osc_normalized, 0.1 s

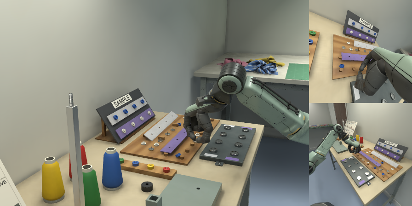R 613 98 851, 1 1 -100, 78 -62 0, 5, tips 22 37 129, 25 69 131, 8 53 80, -14 50 71. Camera 345 1061 1272, 38 -88 -28, -92 -39 -1

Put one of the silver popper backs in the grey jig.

[-0.136, -0.029, 0.000, 0.000, 0.000, 0.000, 0.99, 0.000, 0.000, 0.000, 0.000, 0.000, 0.000, 0.000, 0.000, 0.000, 0.000, 0.000, 0.000]
